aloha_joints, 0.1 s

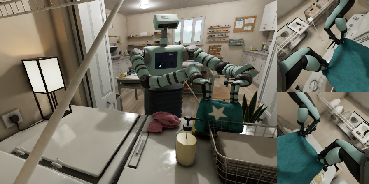R joints 62 8 -41 76 8 -91 86, 651 -1 213, 59 -15 -79, 79 -6 61, 0, tips 13 33 105, 17 45 106, 4 46 105. L joints 65 33 -37 56 113 -41 -43, 697 89 213, 45 -41 -80, -44 67 -59, 0, tips 10 -37 105, 19 -40 105, 3 -49 105. Torso joints 344. Base. Camera 1159 -364 470, -93 10 -35, 13 99 -6
[1.130, 0.571, -0.648, 0.976, 1.970, -0.723, -0.744, 0.00, 0.010, -0.037, 0.105, 0.019, -0.040, 0.105, 0.003, -0.049, 0.105, 1.089, 0.138, -0.713, 1.321, 0.136, -1.584, 1.500, 0.00, 0.013, 0.033, 0.105, 0.017, 0.045, 0.106, 0.004, 0.046, 0.105, 0.344, 0.000, 0.000, 0.000]

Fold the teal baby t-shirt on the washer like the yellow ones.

[1.131, 0.561, -0.641, 0.962, 1.971, -0.721, -0.763, 0.00, 0.015, -0.059, 0.094, 0.015, -0.025, 0.097, 0.004, -0.041, 0.101, 1.088, 0.141, -0.715, 1.317, 0.131, -1.576, 1.503, 0.00, 0.015, 0.057, 0.094, 0.016, 0.026, 0.098, 0.003, 0.040, 0.101, 0.344, 0.000, 0.000, 0.000]
